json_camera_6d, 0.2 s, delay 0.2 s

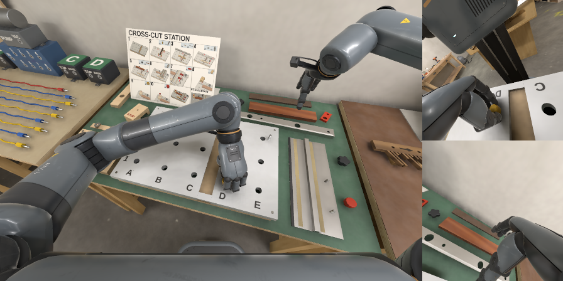R 314 -157 568, 1 60 80, 39 -74 56, 96, tips 17 -11 122, 29 104 124, 6 105 125, -18 106 121. L 45 119 492, -1 61 79, -26 -77 59, 14, tips 18 -31 124, 25 -62 125, 6 -60 125, -13 -55 121. Base. Head 0 53. Camera 535, 0 -60 -80
{"right": {"position": [0.314, -0.157, 0.568], "rotation": [-0.923, -0.302, 0.240, 0.385, -0.737, 0.555], "gripper": 0.096, "thumb": [0.017, -0.011, 0.122], "index": [0.029, 0.104, 0.124], "middle": [0.006, 0.105, 0.125], "ring": [-0.018, 0.106, 0.121]}, "left": {"position": [0.045, 0.119, 0.492], "rotation": [-0.965, 0.201, -0.171, -0.263, -0.766, 0.586], "gripper": 0.014, "thumb": [0.018, -0.031, 0.124], "index": [0.025, -0.062, 0.125], "middle": [0.006, -0.060, 0.125], "ring": [-0.013, -0.055, 0.121]}, "base": [0.000, 0.000, 0.000], "head": [0.001, 0.925]}

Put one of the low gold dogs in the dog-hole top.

{"right": {"position": [0.314, -0.157, 0.568], "rotation": [-0.923, -0.302, 0.240, 0.385, -0.737, 0.555], "gripper": 0.096, "thumb": [0.017, -0.012, 0.123], "index": [0.029, 0.104, 0.124], "middle": [0.006, 0.105, 0.125], "ring": [-0.018, 0.106, 0.121]}, "left": {"position": [0.045, 0.121, 0.494], "rotation": [-0.965, 0.200, -0.170, -0.263, -0.767, 0.586], "gripper": 0.019, "thumb": [0.018, -0.029, 0.124], "index": [0.025, -0.066, 0.125], "middle": [0.006, -0.063, 0.125], "ring": [-0.013, -0.058, 0.121]}, "base": [0.000, 0.000, 0.000], "head": [0.004, 0.925]}
